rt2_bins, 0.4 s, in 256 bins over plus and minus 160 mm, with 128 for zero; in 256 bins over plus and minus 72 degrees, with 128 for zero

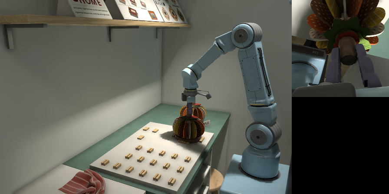R 415 -117 172, -1 0 -100, 50 -87 0, 23. Base. Camera 47 1084 581, 45 -86 -26, -89 -46 0

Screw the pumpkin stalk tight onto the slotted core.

0 135 129 128 127 128 50 209 128 128 128
